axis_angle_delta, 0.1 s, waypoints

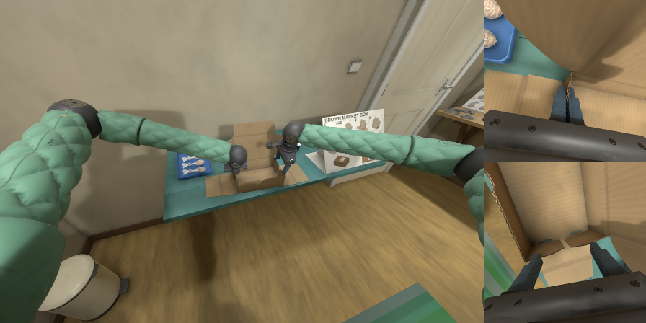R 777 -136 91, 21 6 -97, 93 29 22, 81. L 767 103 45, 51 15 -85, 28 -96 0, 2. Base. Head 4 39. Camera 147 12 615, 77 6 -63, 8 -100 0

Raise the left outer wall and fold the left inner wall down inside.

right position: 0.0 0.1 -0.6; rotation: 0.36 -0.70 -0.62 0.9; gripper: 8.2
left position: -0.3 -0.1 -0.5; rotation: 0.37 -0.93 0.04 1.8; gripper: 0.0
base: 0.0 0.0 0.0
head: -0.2 0.0
